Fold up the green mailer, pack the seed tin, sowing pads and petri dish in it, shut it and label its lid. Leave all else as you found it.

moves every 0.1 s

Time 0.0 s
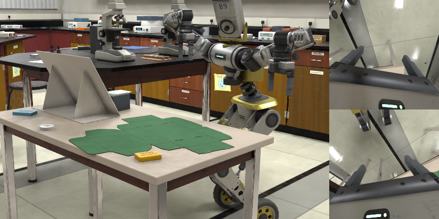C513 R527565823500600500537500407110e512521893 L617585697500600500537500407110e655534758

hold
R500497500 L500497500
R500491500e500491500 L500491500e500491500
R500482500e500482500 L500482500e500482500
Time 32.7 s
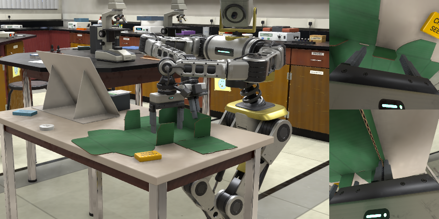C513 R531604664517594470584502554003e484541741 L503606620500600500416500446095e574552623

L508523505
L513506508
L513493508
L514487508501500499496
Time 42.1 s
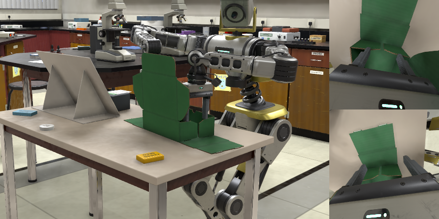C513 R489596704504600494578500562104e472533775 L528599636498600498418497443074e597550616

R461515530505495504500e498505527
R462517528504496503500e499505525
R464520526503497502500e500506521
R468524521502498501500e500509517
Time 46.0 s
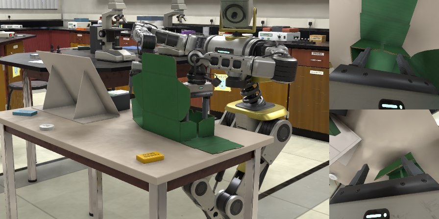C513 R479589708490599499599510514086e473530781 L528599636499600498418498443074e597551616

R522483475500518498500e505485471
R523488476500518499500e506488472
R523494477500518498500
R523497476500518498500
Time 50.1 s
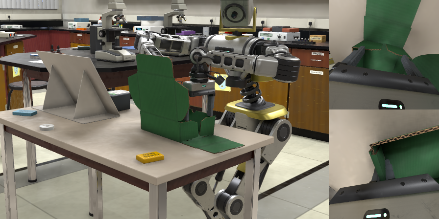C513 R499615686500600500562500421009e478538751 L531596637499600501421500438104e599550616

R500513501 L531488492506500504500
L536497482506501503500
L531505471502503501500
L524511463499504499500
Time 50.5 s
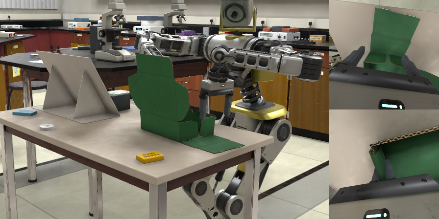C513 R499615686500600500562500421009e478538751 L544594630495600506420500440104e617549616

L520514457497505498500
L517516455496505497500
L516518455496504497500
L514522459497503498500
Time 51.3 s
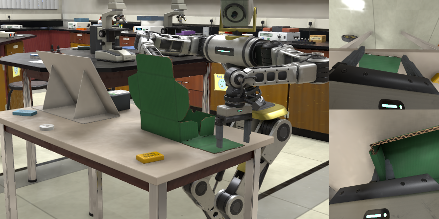C513 R499615686500600500562500421009e478538751 L556611600500600500416500446104e626551618

L499504497e501498500
hold
hold
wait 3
L499502499
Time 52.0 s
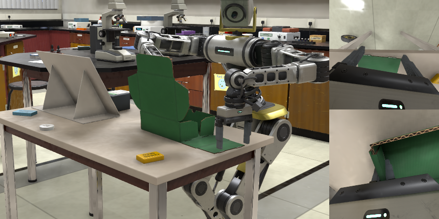C513 R499615686500600500562500421009e478538751 L556611600500600500416500446104e626551618

hold
hold
hold
L500509500501500499500
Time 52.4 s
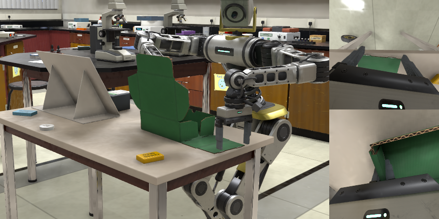C513 R499615686500600500562500421009e478538751 L556611599500600500416500446104e626551618

L501516501
L500515502501499499500
L498508503
L495504505500500500500
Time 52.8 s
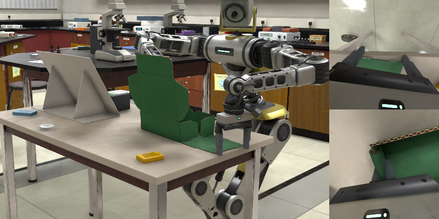C513 R499615686500600500562500421009e478538751 L556616601501600501416501445104e625552618

L493501508
L494499507499500502500
L496496503498501504500
L496494503495502509500
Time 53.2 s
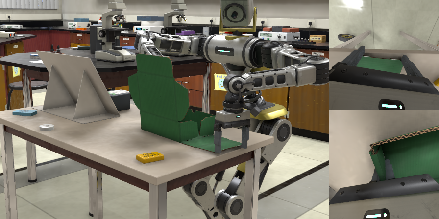C513 R499615686500600500562500421009e478538751 L555616602498600498417498445104e626552618

L496492503493501512500
L496494505496497509500
L496498505499492503500
L498500502501488501500
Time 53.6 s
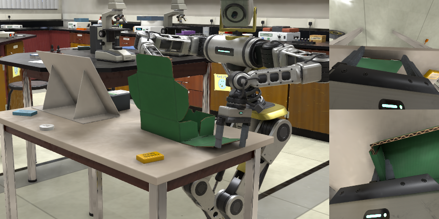C513 R499615686500600500562500421009e478538751 L555613603488599489423484438104e631550620

L500496500501486500497
L499483501502485500497
L496470504502485499496
L494466508502484499500
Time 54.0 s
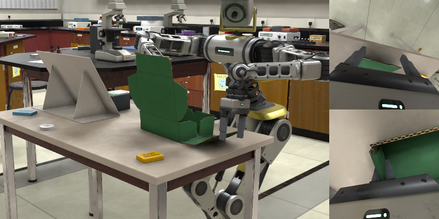C513 R499615686500600500561500421009e478538751 L555606603491599489435486425097e631550619

L491466513502485499500
L489468517502485500500
L487471521502484500495
L485475524502483499500
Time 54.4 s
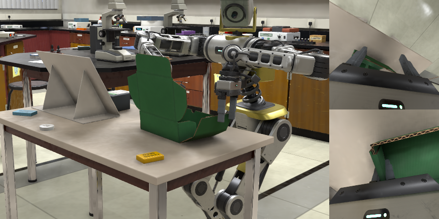C513 R498615686500600500561500421009e478538751 L551591611495599490456489411092e626548618

Re500506499 L484479526502483499494e477493495
L483484528501482500500
L483488529502481500500
L484494529502481500500
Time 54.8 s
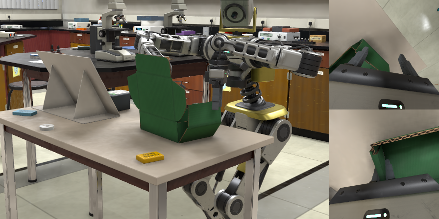C513 R498615685500600500561500420009e478538751 L545585622498600491477491403086e616546616

L484498528502482499500
L485502527502482500500
L485506526502481500500
L487511524502481500500
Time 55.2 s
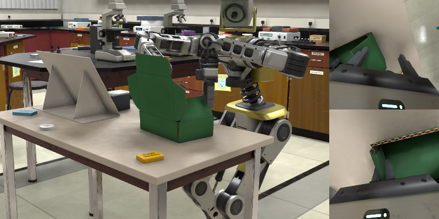C513 R498615685500600500561500420009e478538751 L538585635500600494507494400086e605546615

L489514522502482500500
L492516519502482501500
L494518516502481501500
L497520514502481501500
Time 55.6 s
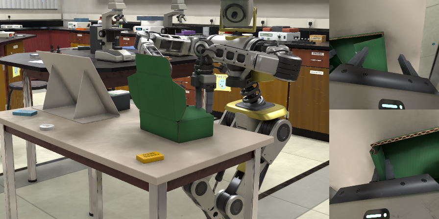C513 R498615685500600500561500420009e478538751 L535592643501600496534496406086e600549616

L499522511502482501500
L502523507502482501500e504505500
L503523503502482500496
L500522496502486500500
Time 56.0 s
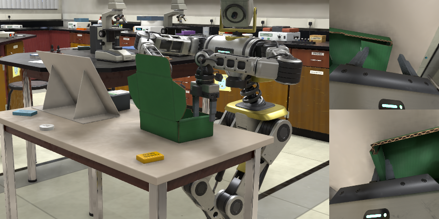C513 R498615685500600500561500421009e478539751 L536601646501600499557499418081e601552616

L495523488501490500500
L491527482498494499500
L491529481497498498474
L492523487496500497500
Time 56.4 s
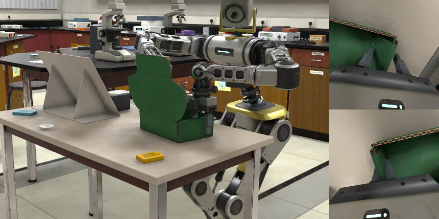C513 R498615685500600500561500420009e478539751 L533612639502600498563497422056e600556616

L494514492496500498500
L497508497497500498500
hold
hold
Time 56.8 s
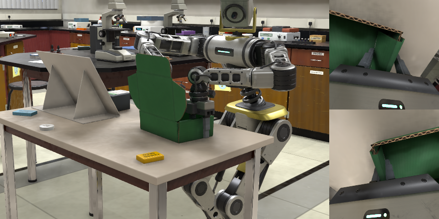C513 R498615685500600500561500420009e478539751 L532614638504600494562493422056e597557617

hold
R499506501501499500500 L499501497500502500500
R497500502502501501511 L499501494500503500500
R493499503503501502500 L501500491
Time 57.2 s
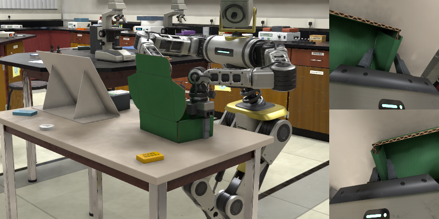C513 R498615686499600501560502420020e478538751 L532615637504600495560493421056e598557617

R490498504503500502525 L503499490
R488499504503500502500 L505500489
R488499503503500502500 L505501489500500500486
R490500505 L505501491
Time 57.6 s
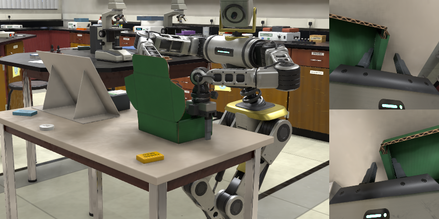C513 R494614686496600505560506420043e478538751 L534614633504600495560494420057e601557616

R491502508 L504502494
R494508508 L503507497
R496513506 L503513497
R498510502 L502510499
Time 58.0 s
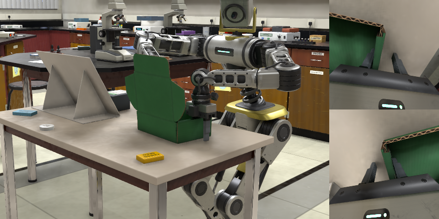C513 R493616687497600502561504421044e478539752 L533616634502600496560496420046e601557616

R499507500e503500493 L502506499
R502500497e505495490 L499500502
R504491493 L497492505
R504475493 L495475506
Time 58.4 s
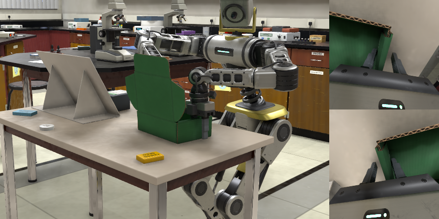C513 R494613685496600505560506420041e479537749 L532613635504600495560494421042e599557616

R501461496 L496461503
R500457498 L498456500
R499460498 L498460499e496481499
R496475502 L500475496e500486499
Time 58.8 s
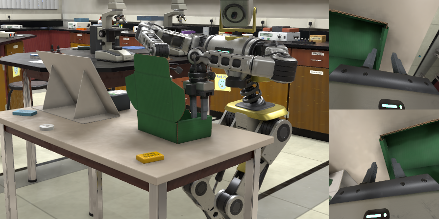C513 R494596684496600505560506420041e480529751 L531595635504600494560493420042e597550616

R494491506 L504492493e505495499
R494500507 L505500492e507500499
R495500505 L504500493
R497500503 L502500496
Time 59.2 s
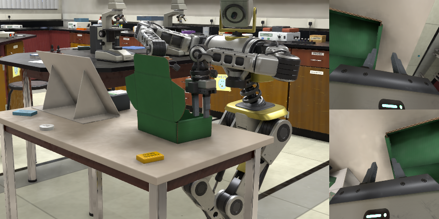C513 R491595687496600505560507420041e479528753 L533595632504600494560493420042e599549616

hold
hold
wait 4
R500500501
hold
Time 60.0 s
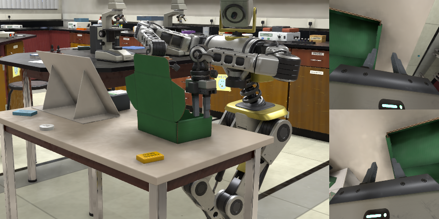C513 R491595687496600505560507420041e479528754 L533595632504600494560493420042e599549616

hold
hold
R495503495500499500500 L498502497500499500500
R491506491500498500500 L496505495500498500500
R493511494 L496510496
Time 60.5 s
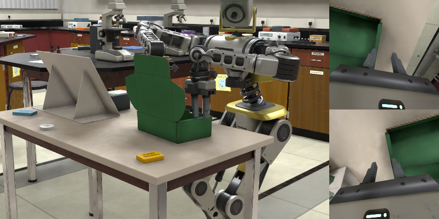C513 R489596685496600505561507421041e479529753 L532596631504600495561493421042e599549616

R498514498e500505496 L499514499
R500518500e500505496 L500518500
R500523500 L501523499
R499523501 L501524499
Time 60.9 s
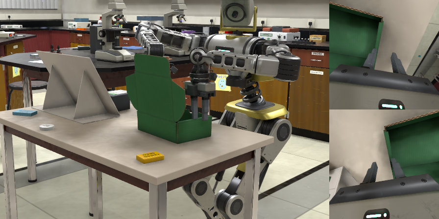C513 R489597684496600503561505421040e479530752 L531597631502600495562495422041e599550616

hold
hold
hold
hold
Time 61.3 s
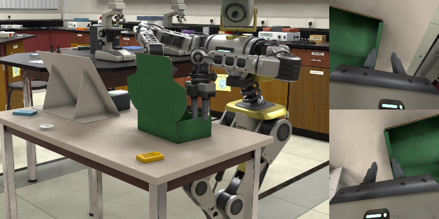C513 R489597684497600502561504421040e479530752 L531597631501600495562496421041e600550616

hold
hold
R498524502 L502525498
R498526502 L502526498
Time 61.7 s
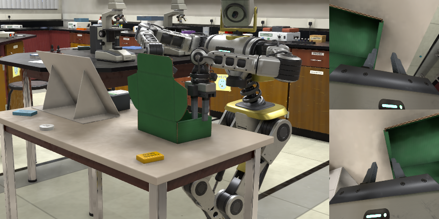C513 R489597684497600501561503421040e479530753 L531597631501600496562496421041e600550616

L502527498
hold
hold
R498519502 L502520498
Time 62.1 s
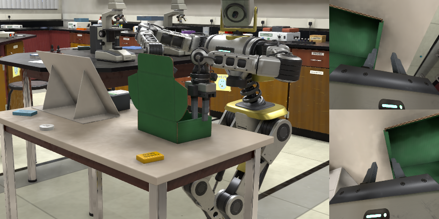C513 R489597684497600501561503421041e479530753 L531597631501600496562496421041e600550616

R498512502 L502513498
R498505502 L501506498
R499498502504499502509 L502499497
R499490504502498502500 L502491491498500499500
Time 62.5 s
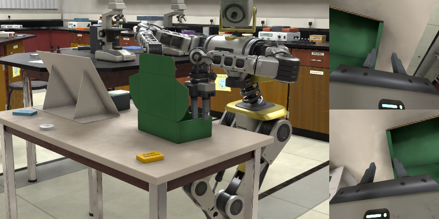C513 R489597685497600505562506422050e479530753 L532597630504600496562494421042e599550616

R499484509501496501500 L504485483498501501500
R498486520500491499500 L509489469497502505500
R497492529499486499500e491493531 L512499455496504509500
R496495533499484499500e491495536 L511507449495505511500
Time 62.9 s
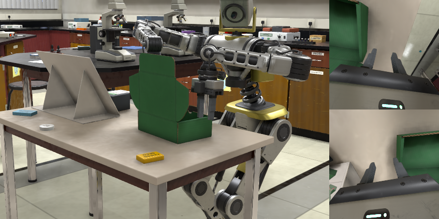C513 R488591694496600503573505432050e477527761 L536593615494599491559496419042e608549615

R497496534499484498500e492498537 L506510448494505512521
R496496534499484498500e494499537 L493512450494505512500
R496496534499484498500 L481513453495505512500
R496496534499484498500 L468513460496504509500
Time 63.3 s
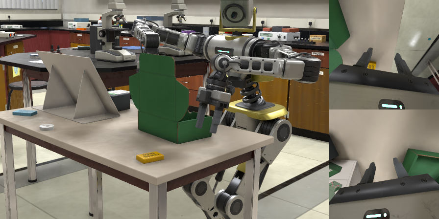C513 R486589709499600501588501452050e474526777 L532598594476596485553500415063e616550616

R497496532499485498500 L459512468497502506500
R498498520500490499500 L452511476498501504500
L449510480499501503500e449505504
R500501500 L447510485e445501509
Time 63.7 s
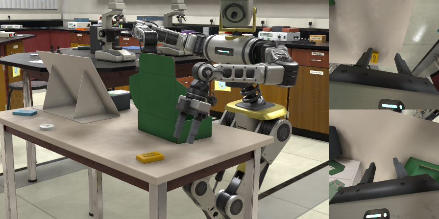C513 R485588716500600500593500463050e473527787 L514602584471594483551500414063e598553616

L447508491499500501500
L449508496
L454508499
L468506502
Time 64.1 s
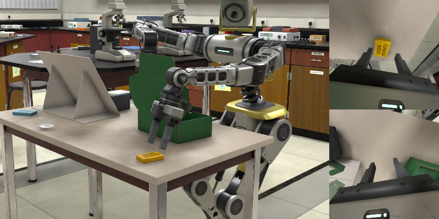C513 R485588716500600500593500463050e473527787 L494605580471594483551500414063e574554624

L483504503
L493502501
L496502501
L498501501
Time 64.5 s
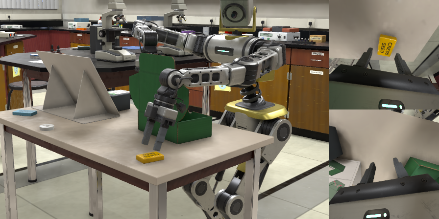C513 R485588716500600500593500463050e473527787 L489607580471594482551500414063e568554627

hold
hold
L500508500500499500496
L500516500500498500500
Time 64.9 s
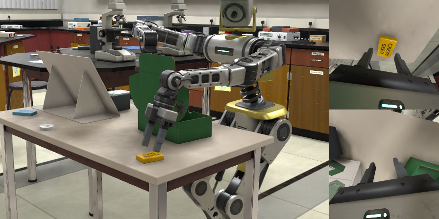C513 R485588716500600500593500463050e473527787 L489609580471594482552500415059e567554627

L500520499500498500500
L500518499500498500500
L500511500
hold
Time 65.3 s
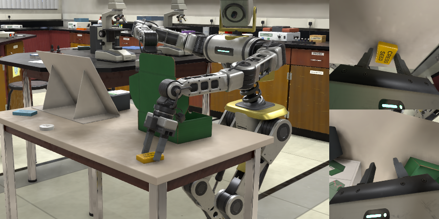C513 R485588716500600500593500463050e473527787 L489615580471594481554500416059e566558628

hold
L500500500500500500496
hold
hold
L500500500500500500496
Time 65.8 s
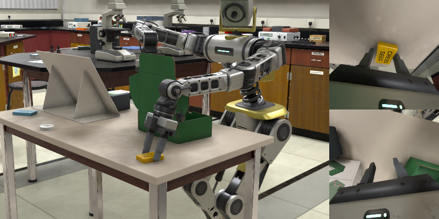C513 R485588716500600500593500463050e473527787 L489615580471594481554500416055e566558628

hold
L500500500500500500496
hold
L500500500500500500496
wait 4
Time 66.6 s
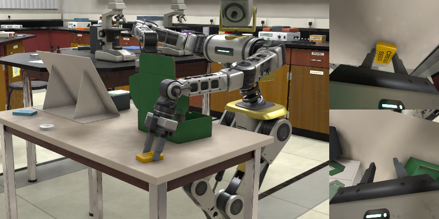C513 R485588716500600500593500463050e473527787 L489615580471594481554500416047e566558628

L501485500
L505471500
L521471499
L538480499e550493474
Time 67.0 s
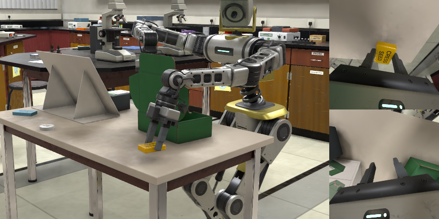C513 R485588716500600500593500463050e473527787 L491607580471594481554500416047e573554624

L547487502e559494476
L549489507501499500500
L548489511501498500500
L547489514
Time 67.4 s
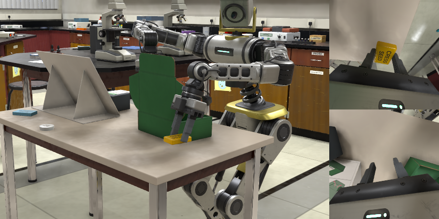C513 R485588716500600500593500463050e473527787 L513600583471594481555500417047e598552616

L544489520500498499500
L542488525500498499500
L536486531501498500500
L529485536501498500500
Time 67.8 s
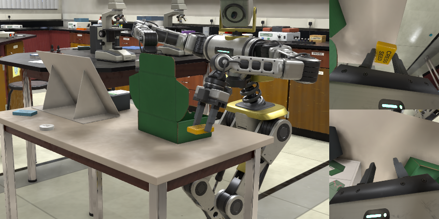C513 R485588716500600500593500463050e473527787 L531594593471594480558500418047e617550616

L519484542501498499500
L509483545
L497486546500499500500e493493498
L486490546500499500500
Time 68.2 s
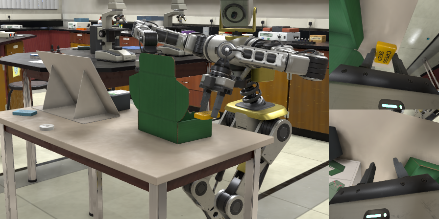C513 R485588716500600500593500463050e473527787 L535588612472594479560500420047e621548617

L477494544
L472498541
L468504538
L467510535
